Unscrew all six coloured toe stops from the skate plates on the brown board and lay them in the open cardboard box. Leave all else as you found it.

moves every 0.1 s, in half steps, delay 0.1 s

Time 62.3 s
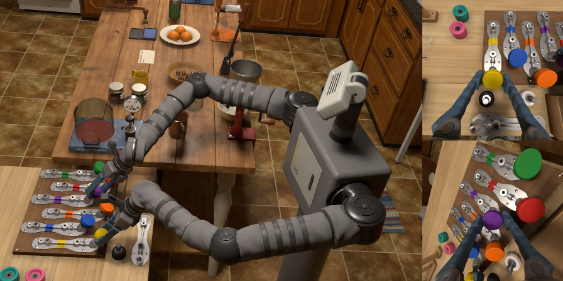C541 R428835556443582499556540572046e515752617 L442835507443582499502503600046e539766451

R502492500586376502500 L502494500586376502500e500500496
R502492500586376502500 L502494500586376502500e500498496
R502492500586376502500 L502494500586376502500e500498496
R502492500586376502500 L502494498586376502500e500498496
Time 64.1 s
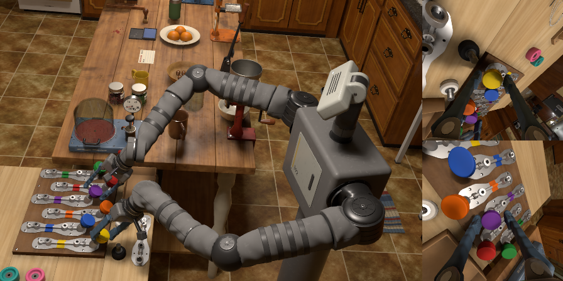C541 R428833556442581500422444528056e514743613 L443834507442582499426448456055e540771450

R502508502418618499500 L498504500418616499500
R502504500414624498500 L500500500414624498500
R500504500412626498500 L498502498414624498500
R500502500412626498500 L500502500412626498500
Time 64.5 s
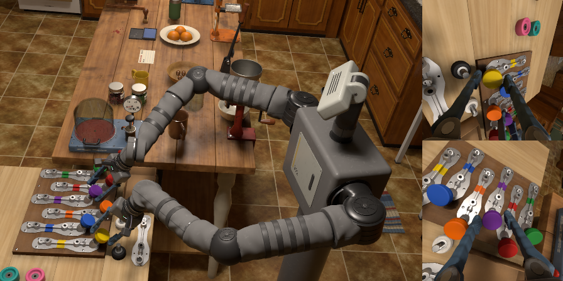C541 R428834556443582500458471586056e515746614 L442834507442582499422445530055e538764450

R500502500412626500500e503522508 L500502500412626498500
R500502500412624500500e503520508 L500500500412626498500
R500502500412624500500e503520506 L498500500412624498500
R498502500412626498500 L498500500412624498500
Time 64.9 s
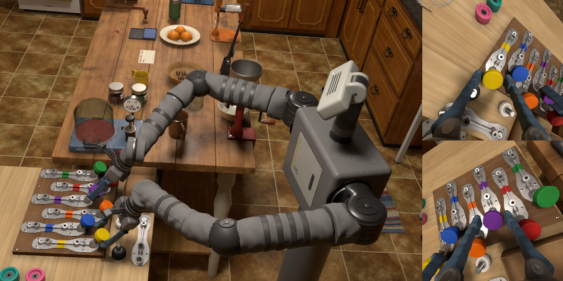C541 R428834556443582499529521593056e515750616 L442835507443582499470480593055e537757452

R498502500412626498500 L498502500412624498500
R498502500412626498500 L500502500412626498500
R500500500412626498500 L500500500414626498500
R500500500412626498500e503522506 L500500500414626498500
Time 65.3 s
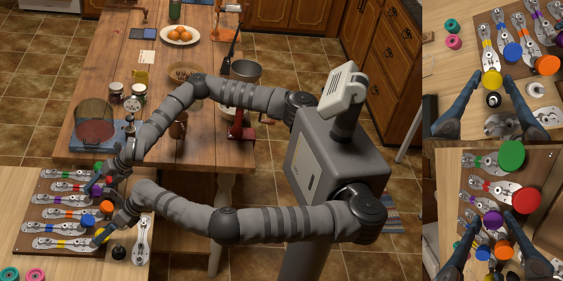C541 R428835556443582499578555530056e516754617 L442835507442582499541530586055e536750455

R500500500414624498500e504520504 L500500500412624498500
R500500502414624500500e504520504 L500500500412624498500
R500500500414626500500e504522504 L500500498412626498500e499480514
R500502500412626498500e506524505 L500498500412626498500e499488508
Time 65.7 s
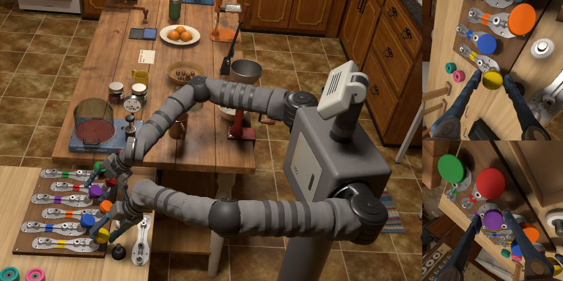C541 R428835556443582499569547445056e516758618 L442835507442582499581557515055e536745458

R500500500412626498500e506524505 L500500500412626498500e500498502
R500502500412626498500e506526505 L500500500412624498500e500500500
R500500500412626500500e506526505 L500500500412624498500e500500500
R500500500412626500500e506526503 L500500500412626498500e500500500
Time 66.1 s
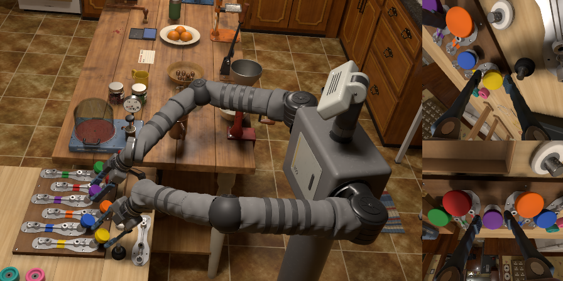C541 R428835556443582499508505400056e517762619 L442835507442582499560542432055e536743459

R500500500412626500500e506526503 L500500500412626498500e500496500
R500500500412624500500e506526503 L500500500412626498500
R500500500412624500500e506526501 L500500500412626500500
R500500500428604500500 L500500500428604500500
